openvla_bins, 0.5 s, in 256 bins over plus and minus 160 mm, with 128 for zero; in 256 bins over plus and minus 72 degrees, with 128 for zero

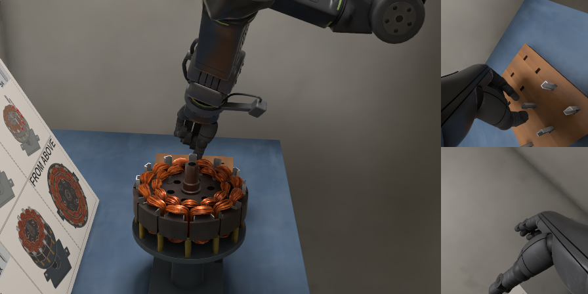R -166 -306 964, -62 22 -75, -76 -38 52, 81, tips 13 -10 103, 18 89 104, 3 90 105, -11 90 102, -24 88 86. L -42 24 1047, -27 93 25, 2 26 -96, 10, tips 13 -23 105, 13 -56 106, 5 -37 62, -9 -34 56, -19 -34 49. Base. Camera 572, 6 -89 -46

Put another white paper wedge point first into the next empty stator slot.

128 128 128 128 128 128 255 128 128 128 128 128 128 128 128 128 128 128 128 128 128 128 128 132 131 129 128 128 11 128 124 128 129 133 128 128 128 128 128 128 128 129 129 129 128 128 128
